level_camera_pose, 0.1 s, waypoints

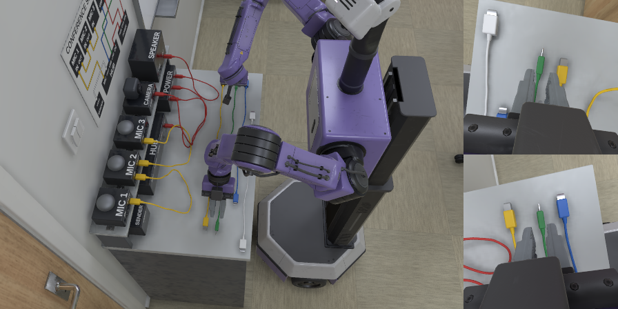R 0 1215 1024, 5 87 50, 99 0 -10, 19. L -59 1216 502, -6 87 -49, -99 0 12, 19. Base. Camera 1271, -1 86 51, 100 1 0
R500804506505587550599500490019 L485804376494587451401500512019 B500500500

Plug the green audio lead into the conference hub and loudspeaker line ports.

R500805506505587550600500490019 L485805375493587451401499513019
